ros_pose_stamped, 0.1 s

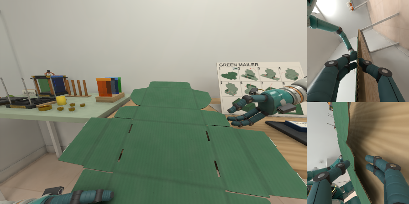R 547 -223 846, 1 89 -46, 37 -43 -83, 36, tips 0 -27 145, 12 26 147, -12 27 147. L 318 121 737, 21 -97 10, 44 0 -90, 0, tips 0 7 144, 12 -8 146, -12 -8 146. Base. Head 7 16. Camera 192 11 986, 96 12 -27, 12 -99 0
right_pose: {position: {x: 0.5474, y: -0.2231, z: 0.8464}, orientation: {x: -0.839, y: -0.159, z: -0.100, w: 0.511}}
right_gripper: {position: 0.0363}
right_thumb: {thumb_x: 0.0000, thumb_y: -0.0273, thumb_z: 0.1455}
right_index: {index_x: 0.0115, index_y: 0.0256, index_z: 0.1468}
right_middle: {middle_x: -0.0115, middle_y: 0.0267, middle_z: 0.1466}
left_pose: {position: {x: 0.3181, y: 0.1211, z: 0.7370}, orientation: {x: 0.077, y: 0.665, z: -0.702, w: 0.243}}
left_gripper: {position: 0.0000}
left_thumb: {thumb_x: 0.0000, thumb_y: 0.0072, thumb_z: 0.1442}
left_index: {index_x: 0.0115, index_y: -0.0078, index_z: 0.1459}
left_middle: {middle_x: -0.0115, middle_y: -0.0079, middle_z: 0.1461}
base: {forward: 0.0000, left: 0.0000, turn_left: 0.000}
head: {pan: 0.120, tilt: 0.275}

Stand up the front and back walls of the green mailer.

right_pose: {position: {x: 0.5476, y: -0.1990, z: 0.8463}, orientation: {x: -0.840, y: -0.160, z: -0.102, w: 0.509}}
right_gripper: {position: 0.0366}
right_thumb: {thumb_x: 0.0000, thumb_y: -0.0272, thumb_z: 0.1455}
right_index: {index_x: 0.0115, index_y: 0.0259, index_z: 0.1469}
right_middle: {middle_x: -0.0115, middle_y: 0.0268, middle_z: 0.1470}
left_pose: {position: {x: 0.3183, y: 0.1212, z: 0.7367}, orientation: {x: 0.076, y: 0.666, z: -0.701, w: 0.242}}
left_thumb: {thumb_x: 0.0000, thumb_y: -0.0046, thumb_z: 0.1381}
left_index: {index_x: 0.0115, index_y: 0.0022, index_z: 0.1416}
left_middle: {middle_x: -0.0115, middle_y: 0.0030, middle_z: 0.1417}
head: {pan: 0.117, tilt: 0.273}
